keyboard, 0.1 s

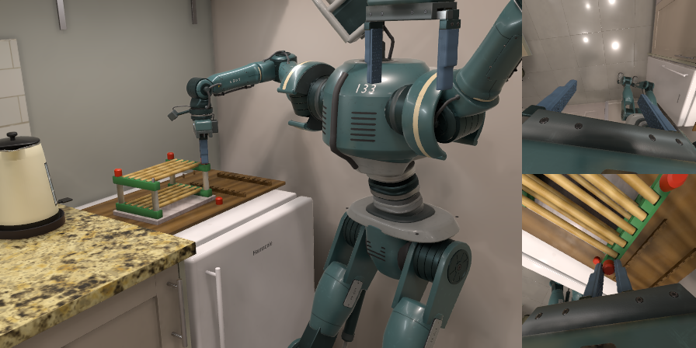R -185 391 1601, -1 100 0, -19 0 98, 20. L 192 81 741, 0 100 0, -56 0 83, 110. Base. Camera 535, -1 27 96, 100 4 0

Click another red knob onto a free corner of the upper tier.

R> z15
